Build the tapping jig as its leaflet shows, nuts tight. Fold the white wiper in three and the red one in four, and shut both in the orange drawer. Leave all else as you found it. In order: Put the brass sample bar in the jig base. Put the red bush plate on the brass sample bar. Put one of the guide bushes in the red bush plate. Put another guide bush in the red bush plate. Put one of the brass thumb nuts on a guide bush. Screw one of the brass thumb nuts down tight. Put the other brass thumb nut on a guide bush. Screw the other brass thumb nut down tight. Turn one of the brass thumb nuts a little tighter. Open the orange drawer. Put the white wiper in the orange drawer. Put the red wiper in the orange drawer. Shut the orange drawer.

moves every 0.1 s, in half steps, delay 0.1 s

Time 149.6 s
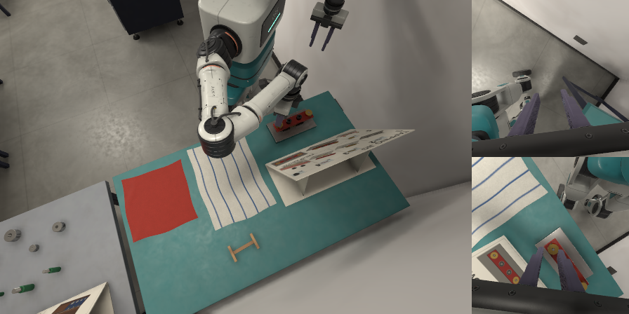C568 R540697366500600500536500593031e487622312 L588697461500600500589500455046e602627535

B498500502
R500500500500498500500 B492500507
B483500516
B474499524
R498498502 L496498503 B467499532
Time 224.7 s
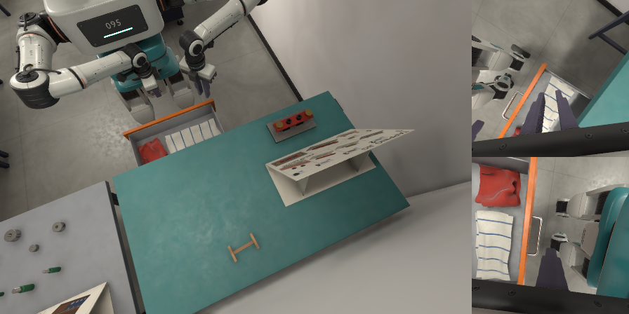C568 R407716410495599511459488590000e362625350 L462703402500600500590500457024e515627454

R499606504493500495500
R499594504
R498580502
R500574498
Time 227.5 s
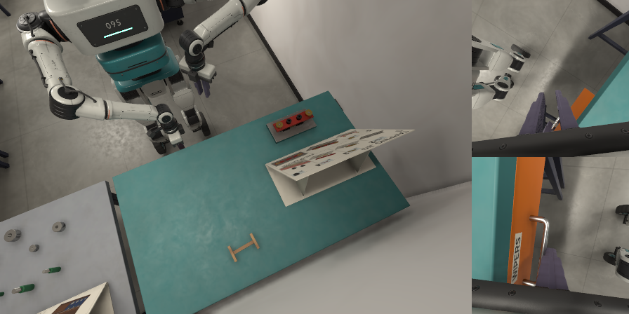C568 R431755357508598482459520589000e368643352 L462703402500600500590500457024e515627454

R479470537500500498512 L500500500500500500540
R456460546502500500500 L500500500500500500540
R439452533504500501531 L500500500500500500540
R424446518507500503500e444444477 L500500500500500500540
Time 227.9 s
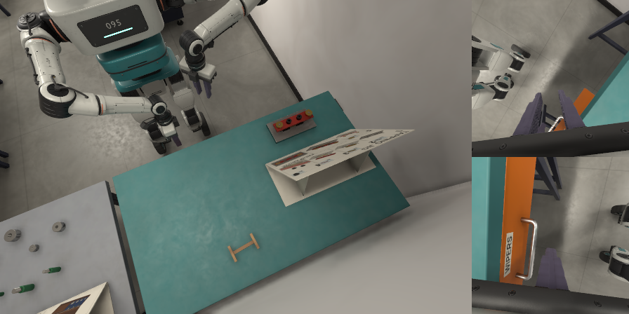C568 R424747364509598482459520589000e365638350 L462703402500600500590500457047e515627454

R414442508507500505540e432440477 L500500500500500500540
R407442505508500507530e418444478 L500500500500500500540
R407440503509500506530e413446485 L500500500500500500540
R409440503509502506500 L500500500500500500540
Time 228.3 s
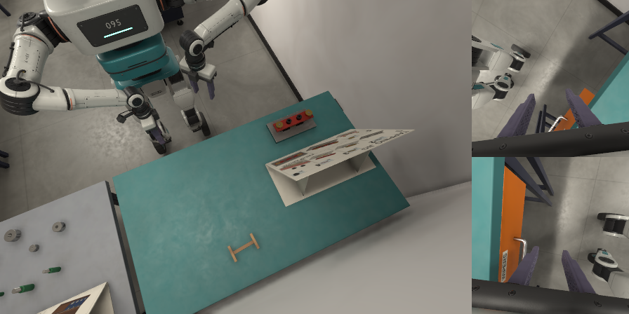C568 R405734366507599487459515590061e350625345 L462703402500600500590500457078e515627454

R409440503509502504519 L500500500500500500539
R407440503507500505500
R406440501508500507520
R406440501509500506500e381482525
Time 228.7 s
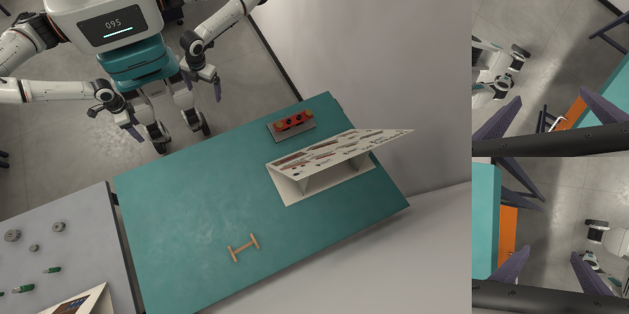C568 R385721367504600492459509591099e327615345 L462703402500600500590500457128e515627454

R409440503509500506519e367506530
R407440503509500506500e372512543
R413444502508500507500
R447466503505500505500
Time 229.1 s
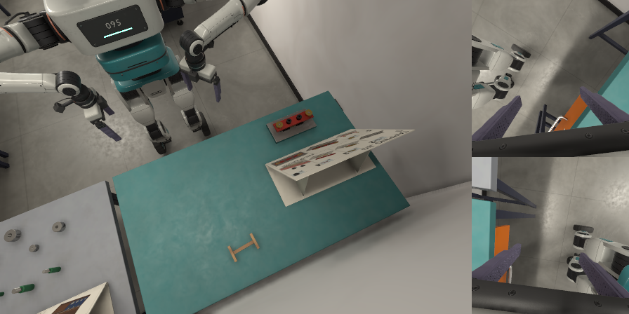C568 R365707367502600498459502591128e298613353 L462703402500600500590500457128e515627454

R482490502
hold
hold
hold
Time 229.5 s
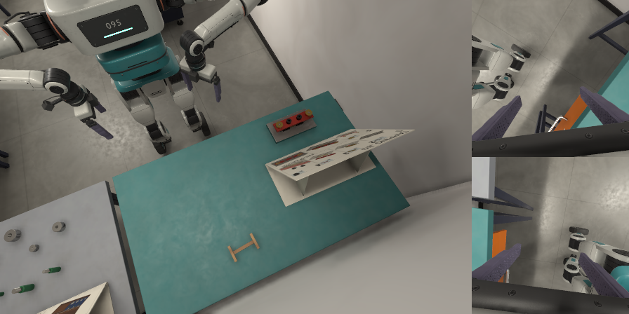C568 R361705367500600500459500591128e290614357 L462703402500600500590500457128e515627454

hold
hold
L500498498
hold
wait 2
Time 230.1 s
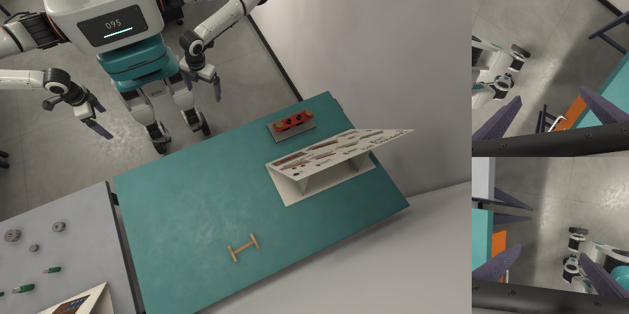C568 R361705367500600500459500591128e290614357 L462703402500600500590500457128e515627454

hold
hold
hold
hold
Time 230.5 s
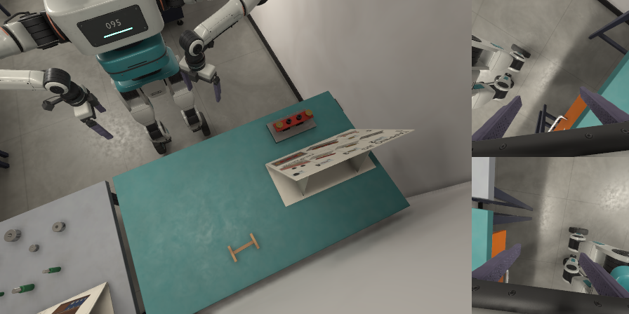C568 R361705367500600500459500591128e290614357 L462703402500600500590500457128e515627454

hold
hold
hold
hold
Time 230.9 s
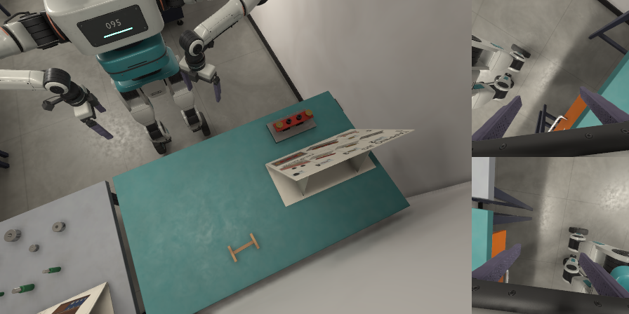C568 R361705367500600500459500591128e290614357 L462703402500600500590500457128e515627454

done
